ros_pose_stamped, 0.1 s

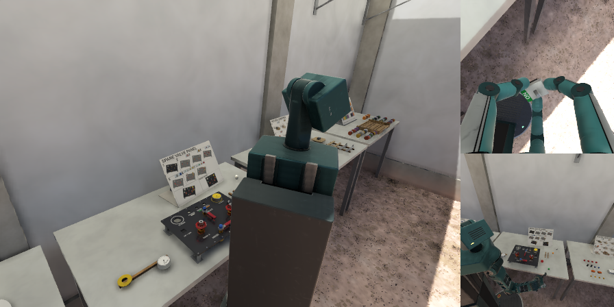R 455 -56 97, 38 -5 -92, -18 -98 -2, 28, tips 0 -23 152, 18 10 151, -19 11 152. Base. Camera -569 -42 899, 85 32 -42, 36 -93 4
pose: {position: {x: 0.4552, y: -0.0555, z: 0.0973}, orientation: {x: 0.976, y: -0.091, z: 0.196, w: 0.006}}
gripper: {position: 0.0275}
thumb: {thumb_x: 0.0000, thumb_y: -0.0232, thumb_z: 0.1516}
index: {index_x: 0.0178, index_y: 0.0103, index_z: 0.1514}
middle: {middle_x: -0.0195, middle_y: 0.0112, middle_z: 0.1518}
base: {forward: 0.0000, left: 0.0000, turn_left: 0.000}

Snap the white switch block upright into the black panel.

pose: {position: {x: 0.4392, y: -0.0199, z: 0.1031}, orientation: {x: 0.963, y: 0.026, z: 0.265, w: 0.049}}
gripper: {position: 0.0126}
thumb: {thumb_x: 0.0000, thumb_y: -0.0132, thumb_z: 0.1475}
index: {index_x: 0.0088, index_y: 0.0043, index_z: 0.1466}
middle: {middle_x: -0.0075, middle_y: 0.0002, middle_z: 0.1459}
base: {forward: -0.0001, left: 0.0000, turn_left: 0.000}
